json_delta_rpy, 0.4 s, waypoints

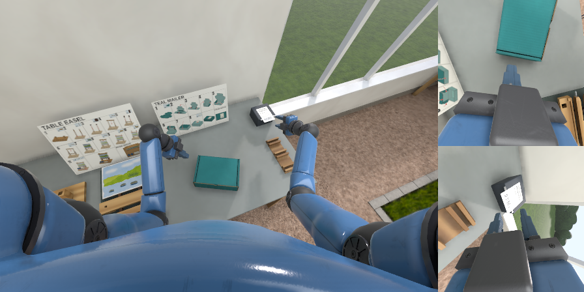R 703 -286 159, 73 33 -60, 58 17 80, 40. L 446 189 176, 7 -43 -90, -100 2 -9, 0. Base. Camera 97 4 887, 50 3 -86, 7 -100 0

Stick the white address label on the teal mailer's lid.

{"right": {"position": {"x": 36.3, "y": 4.7, "z": -13.5}, "rotation": {"roll": -2.2, "pitch": -3.1, "yaw": 3.1}}, "left": {"position": {"x": 0.3, "y": 0.4, "z": -0.3}}, "base": {"forward": 0.0, "left": 0.1, "turn_left": 0.0}}
